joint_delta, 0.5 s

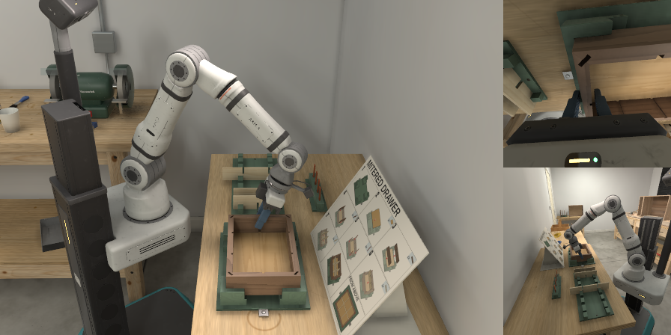R joints 62 22 107 -10 71 160, 221 -388 911, -31 23 -92, -60 -80 0, 27. Torso joints 400. Camera -509 -1266 1717, 55 68 -48, 78 -62 1

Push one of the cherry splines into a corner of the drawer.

R487461466505566474500
